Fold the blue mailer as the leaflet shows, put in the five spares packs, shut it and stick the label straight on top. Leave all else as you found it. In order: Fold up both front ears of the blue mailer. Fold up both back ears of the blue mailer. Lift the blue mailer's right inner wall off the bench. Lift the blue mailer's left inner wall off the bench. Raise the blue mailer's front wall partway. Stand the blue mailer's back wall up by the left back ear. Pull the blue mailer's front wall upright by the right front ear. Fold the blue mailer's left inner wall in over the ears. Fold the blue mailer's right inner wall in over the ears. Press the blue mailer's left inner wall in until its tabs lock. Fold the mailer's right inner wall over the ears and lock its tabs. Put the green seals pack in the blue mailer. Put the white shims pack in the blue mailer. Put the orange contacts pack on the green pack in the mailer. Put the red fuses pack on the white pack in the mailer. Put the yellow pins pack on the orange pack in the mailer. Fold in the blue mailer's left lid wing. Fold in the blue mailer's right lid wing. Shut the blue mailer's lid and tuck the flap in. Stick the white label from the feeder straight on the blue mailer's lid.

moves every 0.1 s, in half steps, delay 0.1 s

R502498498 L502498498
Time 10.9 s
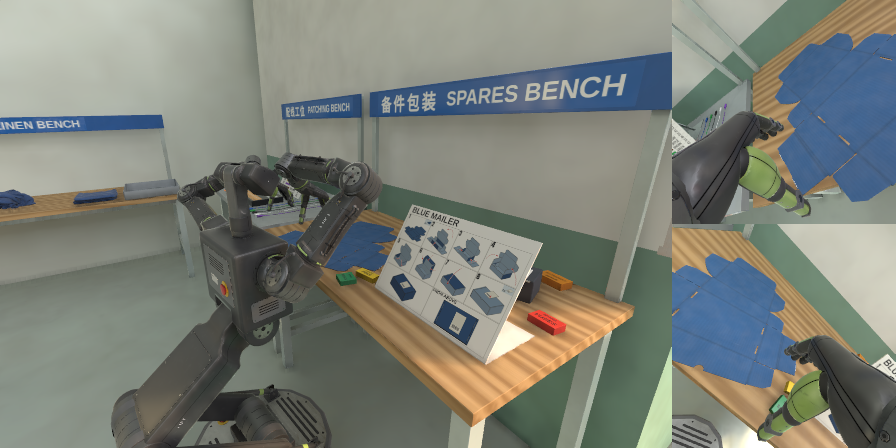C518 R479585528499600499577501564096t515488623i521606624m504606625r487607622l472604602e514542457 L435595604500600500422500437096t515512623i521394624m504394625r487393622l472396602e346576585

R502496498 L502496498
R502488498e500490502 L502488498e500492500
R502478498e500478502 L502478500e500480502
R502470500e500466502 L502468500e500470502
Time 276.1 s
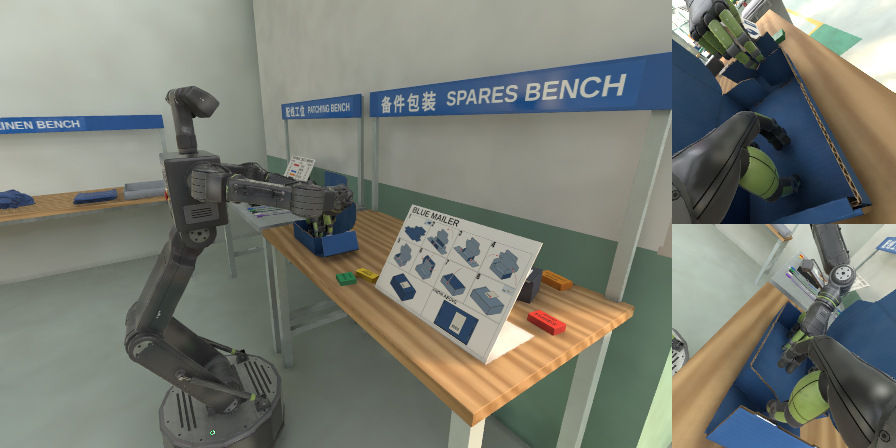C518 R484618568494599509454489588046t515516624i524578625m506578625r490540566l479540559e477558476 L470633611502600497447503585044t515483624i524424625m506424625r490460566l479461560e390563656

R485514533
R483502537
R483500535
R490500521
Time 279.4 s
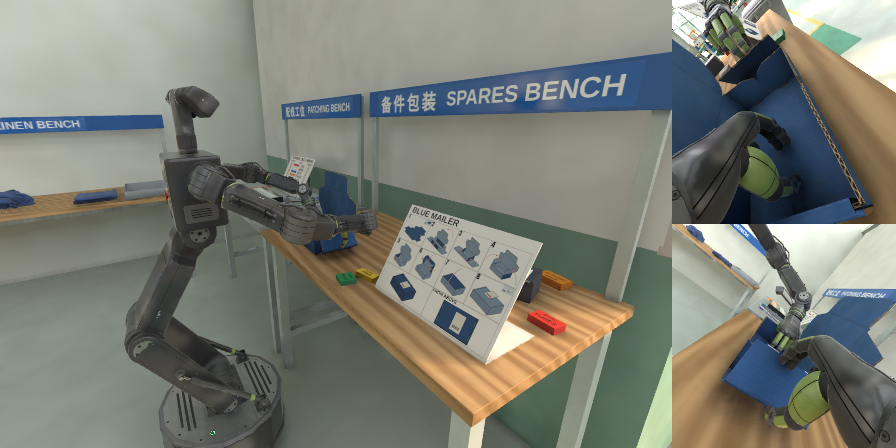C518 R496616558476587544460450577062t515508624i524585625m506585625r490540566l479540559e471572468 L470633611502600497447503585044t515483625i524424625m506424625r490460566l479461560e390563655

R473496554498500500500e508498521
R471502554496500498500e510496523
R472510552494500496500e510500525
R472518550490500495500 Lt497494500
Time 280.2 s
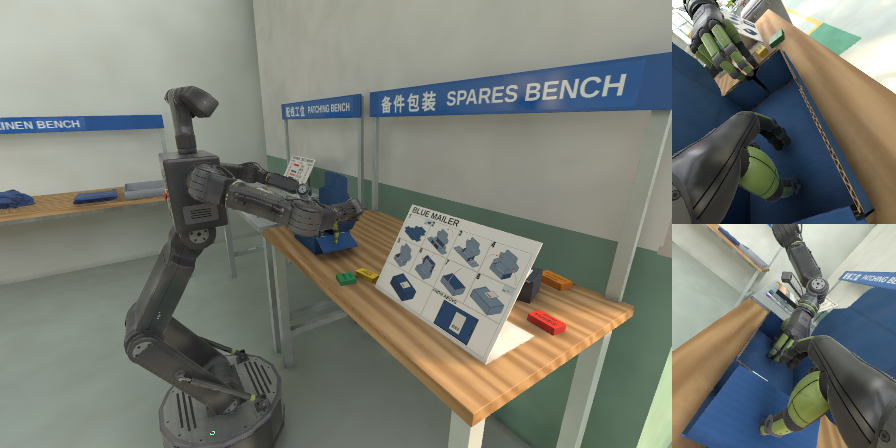C518 R489618573484594531457465583078t516492623i524585625m506585625r490540566l479540559e475569476 L470633611502600498447503585046t514485625i524424625m506424625r490460566l479461560e391563655

R484526519t499526500 Lt499490499
R487524515t499529500
R489524515507498507500t500532499
Rt500534498 Lt499490499
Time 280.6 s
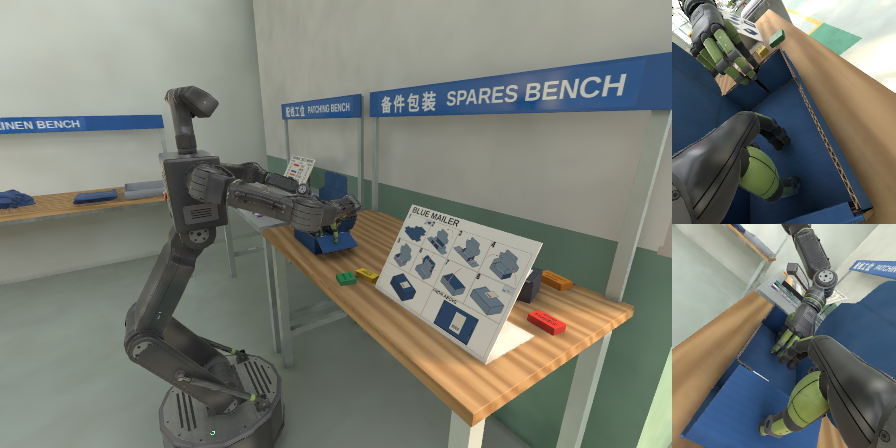C518 R489619573488596525456472585076t516494624i524585625m506585625r490540566l479540559e476567477 L470633611502600498447503585045t514484625i524424625m506424625r490460566l479461560e390564656

Rt500536497
Rt500536496 Lt500490499
R495514510 Lt500490499
Rt500503499
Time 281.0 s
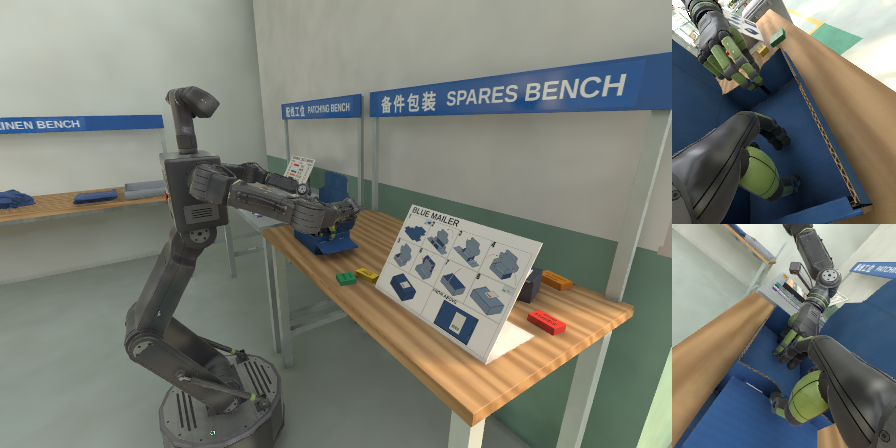C518 R487622577485595527455469584040t516530620i524585625m506585625r490540566l479540559e476569479 L470633613502600497447504585041t516480624i524424625m506424625r490460566l479461560e390563656

Rt499492502 Lt498494500
Rt499488503 Lt498495500
Rt499484503
Rt500484503 Lt498494500
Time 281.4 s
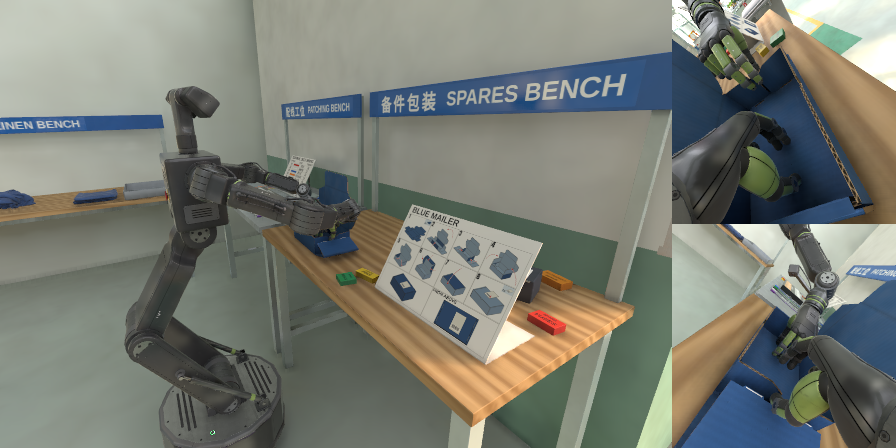C518 R487621576484595529456467584049t514521623i524585625m506585625r490540566l479540559e475570478 L470633612502600497447503585043t516482624i524424625m506424625r490460566l479461560e390563656

Rt500485502
Rt500488501
Rt501490500
Rt501490500
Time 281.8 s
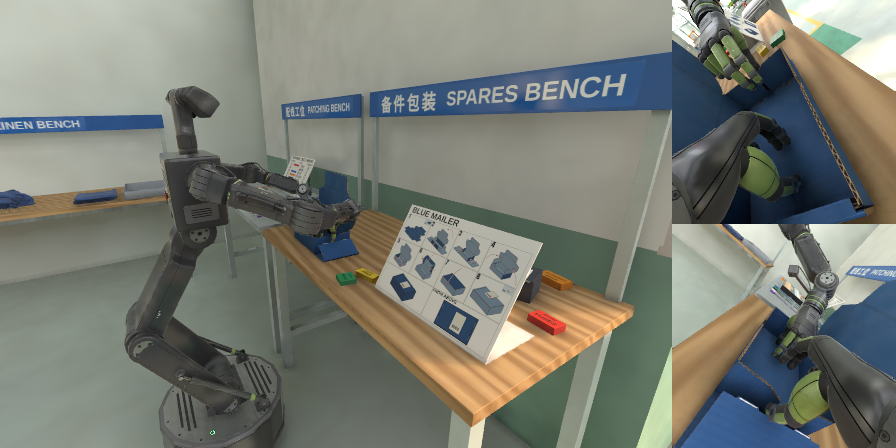C518 R487621576484594529456467584059t515511625i524585625m506585625r490540566l479540559e475570478 L470633612502600497447504585043t516482624i524424625m506424625r490460566l479461560e390563656

Rt501490499
Rt501490499 Lt498494500
Rt500490499
Rt500490500
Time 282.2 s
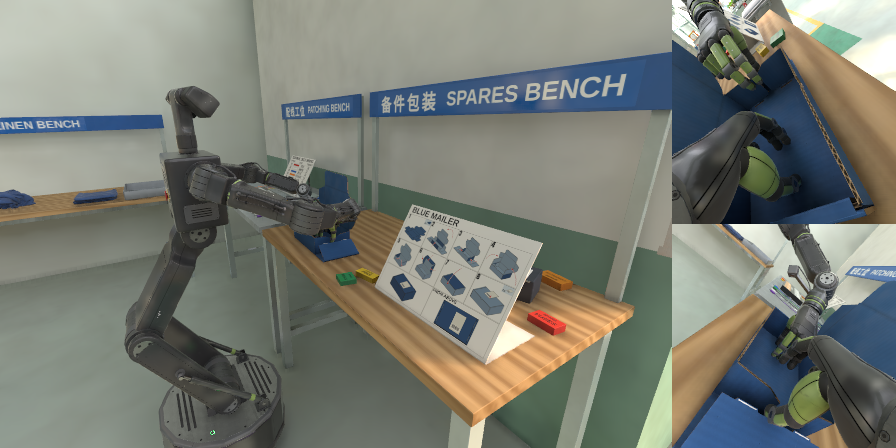C518 R487621576484594529456467584060t515510624i524585625m506585625r490540566l479540559e475569478 L470633612502600497447504585043t516482625i524424625m506424625r490460566l479461560e390563656

Rt500489500
hold
hold
hold
